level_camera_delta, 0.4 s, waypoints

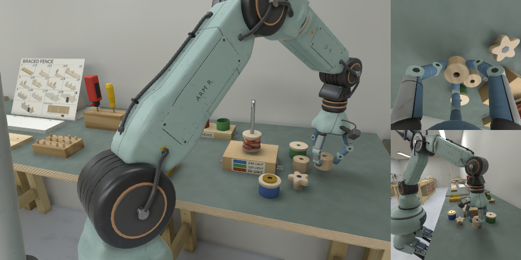R 357 399 681, -1 100 0, -94 -1 35, 42, tips 0 -28 147, 26 15 147, -25 14 147. Base. Camera 458, -2 40 92, 100 5 0

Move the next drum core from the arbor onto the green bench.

R510529495500500499485t500515495i484488492m515490493
